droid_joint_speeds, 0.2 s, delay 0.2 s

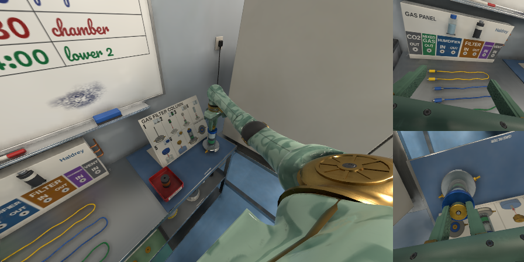R joints 57 37 -18 51 82 -126 26, 545 -493 178, -1 0 -100, -14 99 0, 27. L joints -15 103 -48 130 94 66 128, 360 409 211, 94 -12 -32, -12 -99 0, 110. Torso joints 391. Base. Head -37 40. Camera 117 -51 658, 61 -46 -64, -60 -80 0

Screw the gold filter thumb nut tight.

[-0.02, -0.01, 0.03, 0.03, -0.03, -0.02, 0.69, 0.85, 0.00, 0.00, 0.00, 0.00, 0.00, 0.00, 0.00, 0.00, 0.000, 0.000, 0.000, 0.00, 0.00, 0.00]
